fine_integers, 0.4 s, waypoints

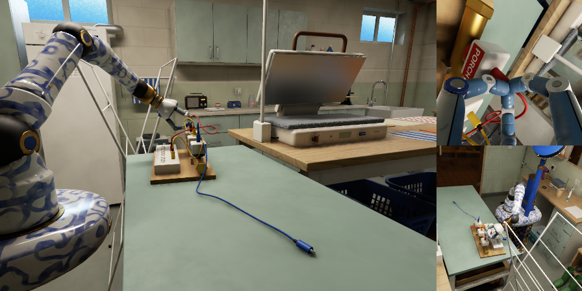R 538 448 146, 80 -9 -59, 59 -7 81, 1, tips 0 -9 130, 8 2 134, -8 2 135. Base. Camera 302 -601 298, 32 92 -23, 94 -33 -1
53783,44770,14636,17390,15465,7860,108,0,-862,13045,834,215,13443,-810,219,13481,0,0,0

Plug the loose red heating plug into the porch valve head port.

53607,44795,14864,17393,15464,7866,1199,0,-1260,13263,1184,734,13231,-1206,739,13262,-2,-4,0
